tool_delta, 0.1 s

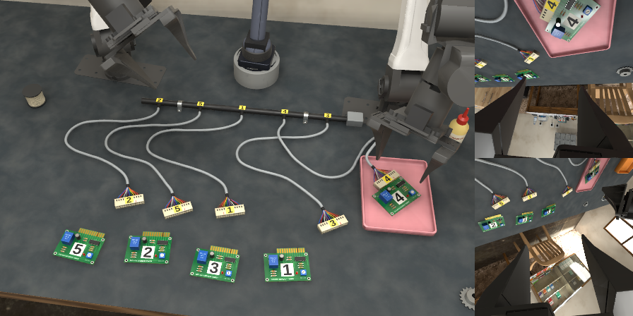R -108 544 605, 57 70 -43, 82 -46 34, 75. L 263 672 510, -34 83 -44, 80 0 -61, 75. Camera 789, -1 79 62, 100 1 0

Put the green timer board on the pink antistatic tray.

R500500500 L498500497499500498500
